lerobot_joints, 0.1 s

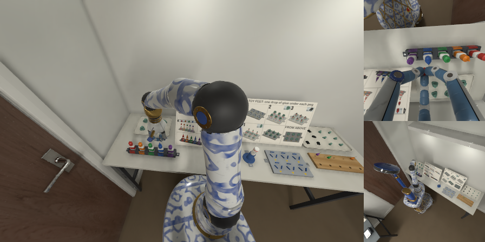R joints -12 14 16 110 -4 57 -10, 418 175 959, -2 0 -100, 78 63 -2, 3, tips 0 -9 145, 8 5 146, -9 5 145. Torso joints 483. Base. Camera 18 135 1507, 67 -14 -73, -20 -98 0
{"j1.pos": -12.1, "j2.pos": 14.1, "j3.pos": 15.7, "j4.pos": 110.4, "j5.pos": -4.0, "j6.pos": 57.1, "j7.pos": -9.5, "grip.pos": 2, "thumb_x.pos": 0.0, "thumb_y.pos": -8.5, "thumb_z.pos": 145.5, "index_x.pos": 8.0, "index_y.pos": 4.7, "index_z.pos": 145.7, "middle_x.pos": -8.9, "middle_y.pos": 5.4, "middle_z.pos": 145.2, "t1.pos": 482.7, "forward.pos": 0.0, "left.pos": 0.0, "turn_left.pos": 0.0}

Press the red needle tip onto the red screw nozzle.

{"j1.pos": -16.9, "j2.pos": 20.9, "j3.pos": 16.7, "j4.pos": 101.2, "j5.pos": -5.8, "j6.pos": 59.5, "j7.pos": -3.5, "grip.pos": 0, "thumb_x.pos": 0.0, "thumb_y.pos": -5.7, "thumb_z.pos": 144.3, "index_x.pos": 3.3, "index_y.pos": 1.4, "index_z.pos": 142.7, "middle_x.pos": -4.6, "middle_y.pos": 3.3, "middle_z.pos": 143.2, "t1.pos": 482.7, "forward.pos": 0.1, "left.pos": 0.2, "turn_left.pos": 0.0}
